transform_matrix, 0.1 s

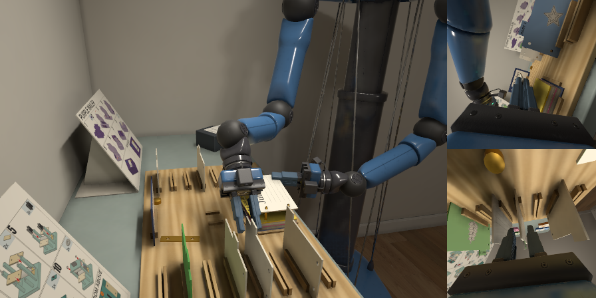R 660 -114 103, 56 49 -67, -66 75 0, 26. L 381 -154 87, 41 -91 4, -10 -9 -99, 2. Base. Camera 1171 103 489, -82 -45 -36, -49 87 1
right matrix: -0.504 -0.660 0.557 0.660 -0.445 0.751 0.488 -0.114 -0.740 -0.001 -0.672 0.103; gripper: 0.026
left matrix: -0.906 -0.098 0.411 0.381 -0.404 -0.087 -0.911 -0.154 0.125 -0.991 0.039 0.087; gripper: 0.002
base: 0.000 0.000 0.000

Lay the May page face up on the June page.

right matrix: -0.504 -0.660 0.557 0.660 -0.444 0.751 0.488 -0.114 -0.741 -0.001 -0.672 0.104; gripper: 0.000
left matrix: -0.907 -0.097 0.411 0.381 -0.403 -0.087 -0.911 -0.154 0.124 -0.991 0.040 0.080; gripper: 0.000
